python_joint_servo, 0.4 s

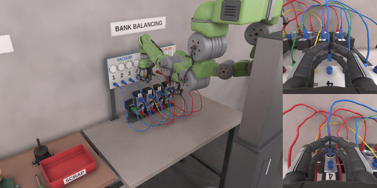R joints -14 -12 73 40 44 -125 -32, 505 -94 945, 0 0 -100, 0 100 0, 0, tips 19 -8 147, 18 8 148, -18 12 146, -18 -11 146. L joints -10 19 63 27 53 -140 -28, 604 108 1059, 1 0 -100, 2 100 0, 0, tips 18 5 147, 18 -10 148, -18 -12 146, -18 11 146. Torso joints 805. Base. Camera -440 891 1590, 73 -52 -43, -59 -80 -3
right.servo_j([-0.240, -0.217, 1.275, 0.700, 0.771, -2.190, -0.564])
right.gripper.move(0.000)
right.move_thumb(0.019, -0.008, 0.147)
right.move_index(0.018, 0.008, 0.148)
right.move_middle(-0.018, 0.012, 0.146)
right.move_ring(-0.018, -0.011, 0.146)
left.servo_j([-0.174, 0.335, 1.104, 0.467, 0.930, -2.436, -0.486])
left.gripper.move(0.000)
left.move_thumb(0.018, 0.005, 0.147)
left.move_index(0.018, -0.010, 0.148)
left.move_middle(-0.018, -0.012, 0.146)
left.move_ring(-0.018, 0.011, 0.146)
torso.move(0.805)
base.move(0.000, 0.000, 0.000)

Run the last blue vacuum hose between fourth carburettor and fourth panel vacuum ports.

right.servo_j([-0.242, -0.212, 1.273, 0.697, 0.770, -2.190, -0.564])
right.move_thumb(0.019, 0.021, 0.129)
right.move_index(0.018, -0.032, 0.118)
right.move_middle(-0.018, -0.027, 0.121)
right.move_ring(-0.018, 0.027, 0.121)
left.servo_j([-0.175, 0.341, 1.099, 0.465, 0.928, -2.434, -0.487])
left.move_thumb(0.018, -0.024, 0.128)
left.move_index(0.018, 0.031, 0.118)
left.move_middle(-0.018, 0.025, 0.122)
left.move_ring(-0.018, -0.026, 0.121)
